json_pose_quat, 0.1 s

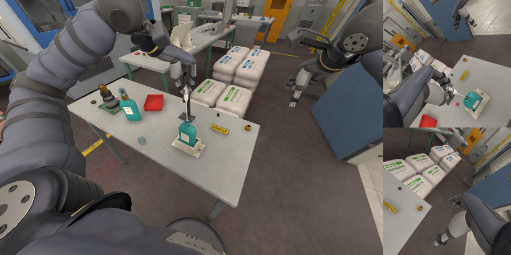R 587 -123 1155, 0 0 -100, 100 0 0, 96, tips 15 -12 123, 21 106 124, 4 106 125, -13 107 122, -28 104 102. L 443 195 1181, 4 -4 -100, -86 50 -5, 5, tips 15 -37 124, 24 -57 125, 6 -56 125, -10 -43 56, -22 -42 51. Camera 122 32 1396, 61 27 -74, 40 -92 0
{"right": {"position": [0.587, -0.123, 1.155], "rotation": [0.000, -0.707, -0.707, 0.000], "gripper": 0.096, "thumb": [0.015, -0.012, 0.123], "index": [0.021, 0.106, 0.124], "middle": [0.004, 0.106, 0.125], "ring": [-0.013, 0.107, 0.122], "little": [-0.028, 0.104, 0.102]}, "left": {"position": [0.443, 0.195, 1.181], "rotation": [0.007, -0.497, 0.867, -0.025], "gripper": 0.005, "thumb": [0.015, -0.037, 0.124], "index": [0.024, -0.057, 0.125], "middle": [0.006, -0.056, 0.125], "ring": [-0.010, -0.043, 0.056], "little": [-0.022, -0.042, 0.051]}}

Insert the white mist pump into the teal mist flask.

{"right": {"position": [0.586, -0.123, 1.155]}, "left": {"position": [0.444, 0.195, 1.148], "gripper": 0.000, "thumb": [0.016, -0.051, 0.119], "index": [0.023, -0.049, 0.123], "middle": [0.006, -0.050, 0.122], "ring": [-0.010, -0.044, 0.055]}}
